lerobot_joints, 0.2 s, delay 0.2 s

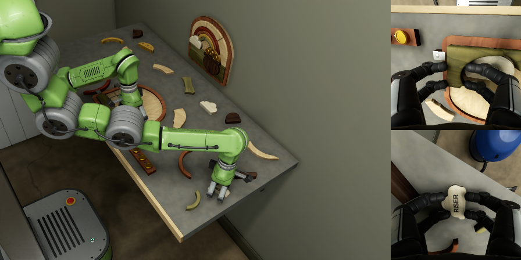R joints 36 14 52 25 144 111 -102, 499 -502 1, 0 0 -100, -86 -50 0, 30, tips 19 -24 131, 18 22 130, -18 22 131, -18 -18 131. L joints -39 7 17 95 130 145 77, 397 -102 35, 0 -16 -99, -4 99 -16, 29, tips 18 24 130, 18 -21 130, -18 -22 130, -18 23 131. Torso joints 755. Base. Camera -46 -928 984, 47 51 -72, 80 -59 10
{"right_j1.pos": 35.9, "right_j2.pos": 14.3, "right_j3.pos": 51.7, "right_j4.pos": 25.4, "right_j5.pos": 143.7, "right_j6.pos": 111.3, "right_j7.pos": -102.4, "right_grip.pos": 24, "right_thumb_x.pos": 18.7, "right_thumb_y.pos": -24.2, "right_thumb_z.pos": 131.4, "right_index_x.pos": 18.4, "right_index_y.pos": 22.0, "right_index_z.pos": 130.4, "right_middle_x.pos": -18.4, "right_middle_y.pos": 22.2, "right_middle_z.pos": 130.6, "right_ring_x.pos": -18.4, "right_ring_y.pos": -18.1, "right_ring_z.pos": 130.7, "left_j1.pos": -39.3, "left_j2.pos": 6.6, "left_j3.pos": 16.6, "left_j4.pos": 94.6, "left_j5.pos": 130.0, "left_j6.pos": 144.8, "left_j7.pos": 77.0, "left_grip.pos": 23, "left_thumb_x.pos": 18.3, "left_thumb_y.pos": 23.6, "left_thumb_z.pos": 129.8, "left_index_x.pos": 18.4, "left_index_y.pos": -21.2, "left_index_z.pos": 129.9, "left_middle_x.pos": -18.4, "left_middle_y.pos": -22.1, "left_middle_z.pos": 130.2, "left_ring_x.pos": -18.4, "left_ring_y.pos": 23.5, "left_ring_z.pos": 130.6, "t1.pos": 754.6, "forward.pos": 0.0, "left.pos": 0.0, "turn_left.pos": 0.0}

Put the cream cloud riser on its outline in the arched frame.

{"right_j1.pos": 35.9, "right_j2.pos": 14.4, "right_j3.pos": 51.5, "right_j4.pos": 25.4, "right_j5.pos": 143.8, "right_j6.pos": 111.2, "right_j7.pos": -102.4, "right_grip.pos": 12, "right_thumb_x.pos": 18.7, "right_thumb_y.pos": -17.7, "right_thumb_z.pos": 127.9, "right_index_x.pos": 18.4, "right_index_y.pos": 11.9, "right_index_z.pos": 125.9, "right_middle_x.pos": -18.4, "right_middle_y.pos": 12.1, "right_middle_z.pos": 126.6, "right_ring_x.pos": -18.4, "right_ring_y.pos": -9.1, "right_ring_z.pos": 126.2, "left_j1.pos": -39.1, "left_j2.pos": 7.0, "left_j3.pos": 16.1, "left_j4.pos": 94.2, "left_j5.pos": 130.7, "left_j6.pos": 144.0, "left_j7.pos": 77.4, "left_grip.pos": 11, "left_thumb_x.pos": 18.4, "left_thumb_y.pos": 20.1, "left_thumb_z.pos": 128.5, "left_index_x.pos": 18.4, "left_index_y.pos": -12.5, "left_index_z.pos": 125.8, "left_middle_x.pos": -18.4, "left_middle_y.pos": -11.7, "left_middle_z.pos": 125.2, "left_ring_x.pos": -18.4, "left_ring_y.pos": 12.3, "left_ring_z.pos": 126.1, "t1.pos": 754.6, "forward.pos": 0.1, "left.pos": 0.0, "turn_left.pos": 0.0}
